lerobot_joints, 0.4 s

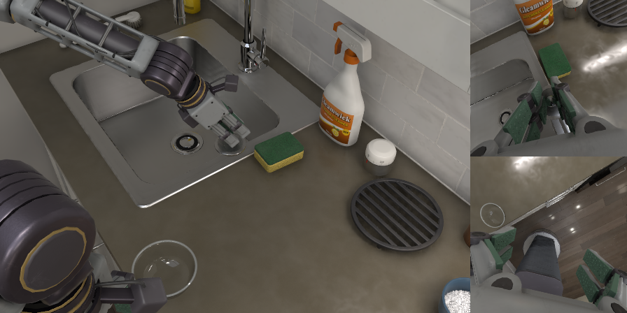R joints 136 11 -105 76 -46 97 -119, 506 40 1228, 0 0 -100, 0 -100 0, 112. L joints 7 123 -22 109 91 -46 55, 536 624 1003, 45 29 -84, 57 -82 2, 19. Torso joints 268. Camera 685 -126 1737, -13 67 -73, 98 19 0
{"right_j1.pos": 135.8, "right_j2.pos": 11.5, "right_j3.pos": -105.3, "right_j4.pos": 75.9, "right_j5.pos": -45.7, "right_j6.pos": 97.2, "right_j7.pos": -118.9, "right_grip.pos": 100, "left_j1.pos": 7.2, "left_j2.pos": 123.1, "left_j3.pos": -21.6, "left_j4.pos": 108.6, "left_j5.pos": 91.3, "left_j6.pos": -45.6, "left_j7.pos": 55.4, "left_grip.pos": 17, "t1.pos": 268.0}

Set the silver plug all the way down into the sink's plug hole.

{"right_j1.pos": 135.8, "right_j2.pos": 11.4, "right_j3.pos": -105.4, "right_j4.pos": 75.9, "right_j5.pos": -45.8, "right_j6.pos": 97.1, "right_j7.pos": -118.9, "right_grip.pos": 100, "left_j1.pos": 16.2, "left_j2.pos": 125.7, "left_j3.pos": -39.3, "left_j4.pos": 109.5, "left_j5.pos": 88.9, "left_j6.pos": -40.2, "left_j7.pos": 58.2, "left_grip.pos": 1, "t1.pos": 268.7}
